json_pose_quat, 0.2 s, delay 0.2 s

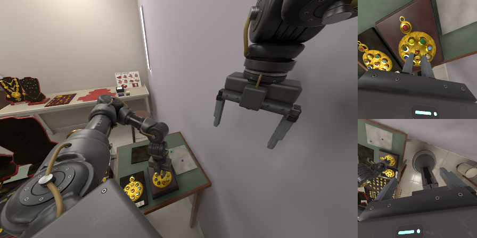R 380 74 538, 0 0 -100, 0 -100 0, 110. L 356 367 90, 0 0 -100, 40 -92 0, 20. Base. Camera 120 55 717, 65 52 -56, 62 -78 0
{"right": {"position": [0.380, 0.074, 0.538], "rotation": [0.000, 1.000, 0.000, 0.000], "gripper": 0.110}, "left": {"position": [0.356, 0.367, 0.090], "rotation": [0.000, 0.979, 0.206, -0.002], "gripper": 0.020}, "base": [0.000, 0.000, 0.000]}

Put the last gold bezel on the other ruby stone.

{"right": {"position": [0.380, 0.075, 0.538]}, "left": {"position": [0.356, 0.367, 0.086], "rotation": [0.001, 0.979, 0.206, -0.001], "gripper": 0.000}}
